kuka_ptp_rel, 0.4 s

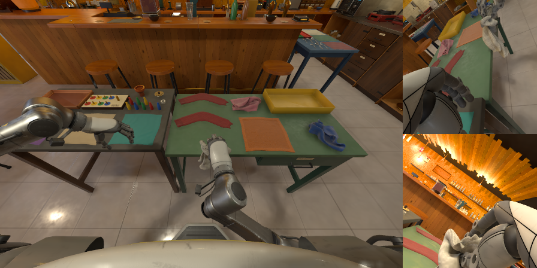R joints 0 15 -59 132 -58 -67 54, 455 -40 992, 70 6 -71, 70 7 71, 4, tips 17 43 135, 25 61 136, 6 64 135, -11 58 132. L joints 6 83 -9 134 92 -57 -16, 461 343 1000, 0 0 -100, -50 87 0, 69, tips 12 -8 134, 25 -94 135, 7 -93 135, -11 -94 131. Torso joints 763. Base. Head 0 50. Camera 130 2 1458, 64 0 -77, 0 -100 0

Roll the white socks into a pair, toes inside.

R: PTP_REL {A1 -0.65, A2 -0.02, A3 0.25, A4 -1.28, A5 -0.49, A6 0.62, A7 1.14}
R: GRIP(0.0)
L: GRIP(69.3)
